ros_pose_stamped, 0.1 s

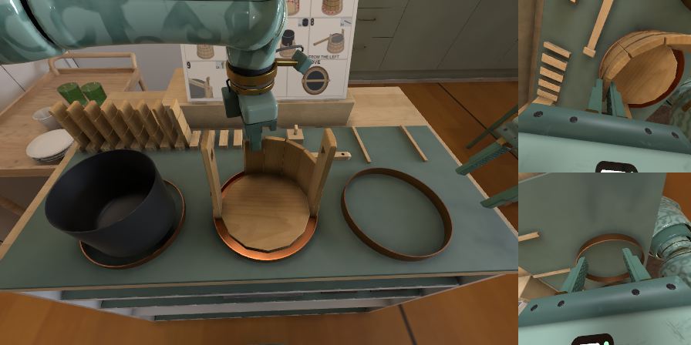R 408 -395 103, 0 33 -94, -100 0 0, 60. L 505 -2 127, 4 -1 -100, -98 -22 -4, 9. Base. Camera 202 -3 413, 62 -2 -78, -3 -100 0
right_pose: {position: {x: 0.4078, y: -0.3953, z: 0.1031}, orientation: {x: -0.699, y: 0.695, z: 0.119, w: 0.120}}
right_gripper: {position: 0.0599}
left_pose: {position: {x: 0.5051, y: -0.0023, z: 0.1265}, orientation: {x: -0.780, y: 0.626, z: -0.018, w: 0.011}}
left_gripper: {position: 0.0092}
base: {forward: 0.0000, left: 0.0000, turn_left: 0.000}

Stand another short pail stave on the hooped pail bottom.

right_pose: {position: {x: 0.4080, y: -0.3952, z: 0.1031}, orientation: {x: -0.699, y: 0.695, z: 0.119, w: 0.120}}
left_pose: {position: {x: 0.5045, y: -0.0025, z: 0.1260}, orientation: {x: -0.780, y: 0.626, z: -0.022, w: 0.014}}
left_gripper: {position: 0.0242}
base: {forward: 0.0000, left: 0.0002, turn_left: 0.000}
